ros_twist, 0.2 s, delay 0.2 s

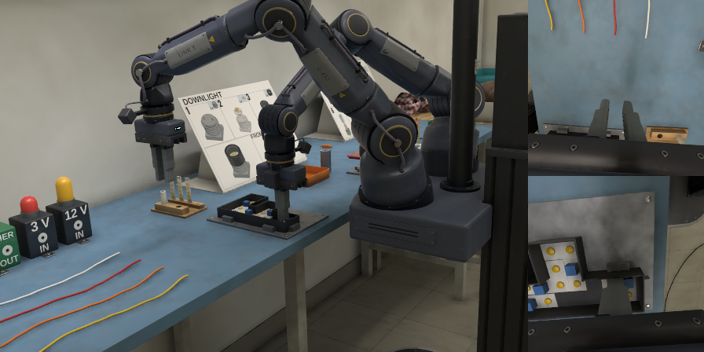R 289 262 30, 0 0 -100, -100 0 0, 0. L 437 478 162, -1 0 -100, 100 -1 -1, 18. Base. Camera -488 1276 486, 61 -75 -27, -78 -62 -6

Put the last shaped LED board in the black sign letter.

right_twist: {linear: {x: 0.000, y: 0.000, z: 0.000}, angular: {x: 0.00, y: 0.00, z: 0.00}}
right_gripper: {position: 0.000}
left_twist: {linear: {x: 0.000, y: 0.000, z: 0.000}, angular: {x: 0.00, y: 0.00, z: 0.00}}
left_gripper: {position: 0.018}
cmd_vel: {linear: {x: 0.000, y: 0.000}, angular: {z: 0.00}}
